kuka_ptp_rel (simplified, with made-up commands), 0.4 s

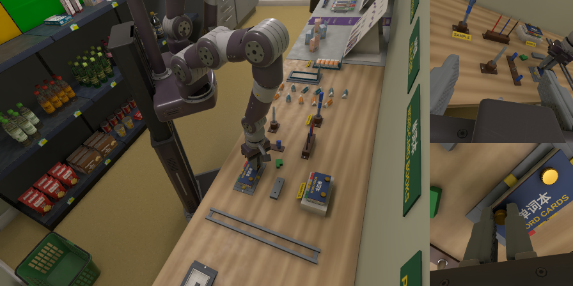R joints 53 59 5 135 1 -18 -160, 204 -382 46, -1 0 -100, -96 -28 1, 15. L joints 26 14 55 126 -86 -74 5, 299 66 258, 41 -87 -29, -81 -49 33, 94. Torso joints 843. Base. Camera 39 -976 813, 3 71 -71, 96 -22 -17

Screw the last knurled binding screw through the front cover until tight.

R: PTP_REL {A1 0.11, A2 -0.06, A3 0.16, A4 -0.11, A5 -0.23, A6 0.08, A7 6.37}
R: GRIP(9.0)
